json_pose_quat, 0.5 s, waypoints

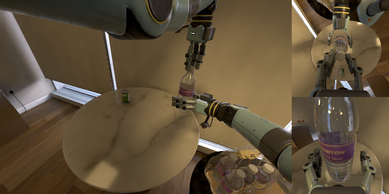R 655 84 1039, 48 86 -17, 87 -48 0, 99. L 644 67 1192, -1 0 -100, -88 47 1, 30. Head 25 33. Camera 152 38 1351, 76 35 -55, 42 -91 0
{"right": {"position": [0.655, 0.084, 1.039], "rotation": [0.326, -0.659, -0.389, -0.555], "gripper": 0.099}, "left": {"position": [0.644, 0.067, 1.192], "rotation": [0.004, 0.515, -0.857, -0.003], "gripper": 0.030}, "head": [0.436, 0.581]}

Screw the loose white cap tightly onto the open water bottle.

{"right": {"position": [0.618, 0.017, 1.040], "rotation": [0.328, -0.657, -0.392, -0.553], "gripper": 0.104}, "left": {"position": [0.637, 0.092, 1.177], "rotation": [0.005, 0.525, -0.851, -0.003], "gripper": 0.020}, "head": [0.437, 0.582]}
